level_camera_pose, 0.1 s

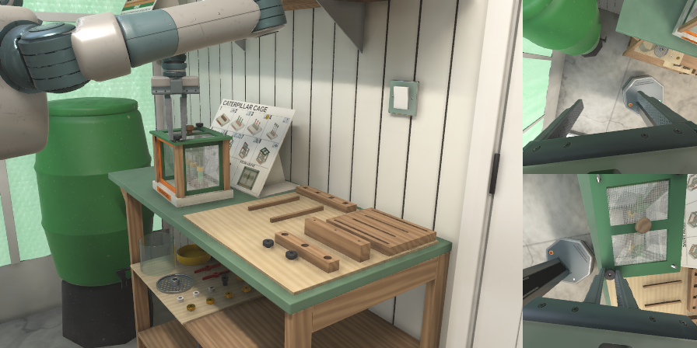R -240 243 1301, 0 100 0, 96 0 27, 24. L -772 118 1493, 0 100 0, 86 0 -52, 128. Base. Camera 456, 0 26 96, 100 0 0
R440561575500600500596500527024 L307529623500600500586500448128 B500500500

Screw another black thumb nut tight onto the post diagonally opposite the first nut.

R440561575500600500594500465000
